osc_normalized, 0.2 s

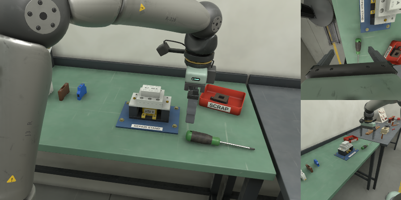R 431 -305 153, 0 0 -100, 100 -6 0, 110. Camera -161 -262 535, 84 9 -54, 14 -99 4

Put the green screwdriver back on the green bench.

[-0.022, 0.017, 0.039, 0.000, 0.000, 0.000, -1.00]
